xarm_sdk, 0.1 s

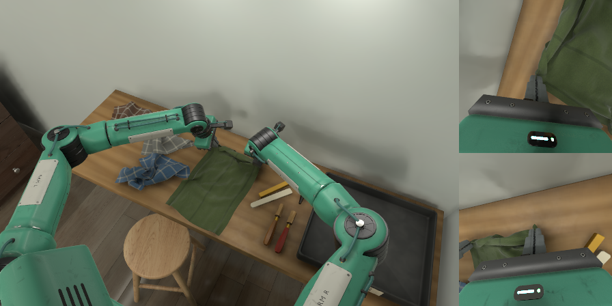R 753 -10 27, 35 11 -93, 2 -99 -11, 2. L 746 170 29, 35 -12 -93, -92 -22 -32, 2. Base. Camera 133 -191 927, 53 26 -80, 44 -90 0
right.set_servo_cartesian([752.9, -10.1, 27.2, -173.2, -20.5, -1.4])
right.set_gripper_position(14)
left.set_servo_cartesian([746.3, 169.8, 29.2, -160.8, -11.0, -80.3])
left.set_gripper_position(17)
base.move(0.0, 0.0, 0.0)

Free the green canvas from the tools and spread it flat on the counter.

right.set_servo_cartesian([777.2, -10.4, 24.9, -174.0, -22.1, -1.6])
right.set_gripper_position(0)
left.set_servo_cartesian([770.4, 170.0, 26.8, -159.4, -10.6, -80.6])
left.set_gripper_position(0)
